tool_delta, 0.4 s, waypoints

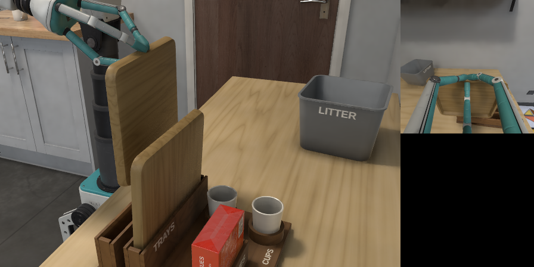R -100 157 649, 89 34 -31, -44 47 -76, 3, tips 0 -4 198, 3 3 199, -13 7 199. Base. Camera 497, -1 44 90, 100 1 0

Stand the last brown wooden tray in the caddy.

R515567514492507503499t500510496i485490492m515492494 B500501500
